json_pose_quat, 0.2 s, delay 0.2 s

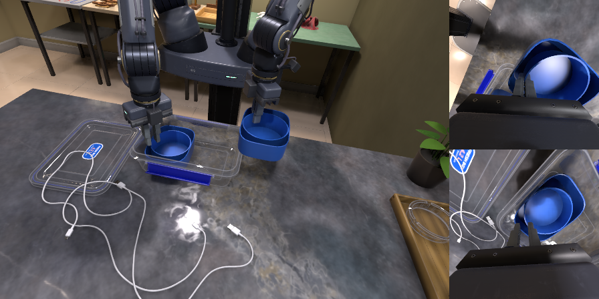R 491 -101 105, 1 0 -100, -77 64 -1, 16. L 386 169 165, 0 0 -100, 86 51 0, 2. Base. Camera 982 162 560, -74 -9 -67, -19 98 8
{"right": {"position": [0.491, -0.101, 0.105], "rotation": [0.004, -0.424, 0.906, -0.002], "gripper": 0.016}, "left": {"position": [0.386, 0.169, 0.165], "rotation": [0.001, 0.494, 0.870, 0.000], "gripper": 0.002}, "base": [0.000, 0.000, 0.000]}

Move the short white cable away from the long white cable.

{"right": {"position": [0.566, -0.116, 0.139], "rotation": [0.018, -0.060, 0.998, 0.003]}, "left": {"position": [0.388, 0.106, 0.157], "rotation": [0.001, 0.490, 0.871, 0.000], "gripper": 0.000}}
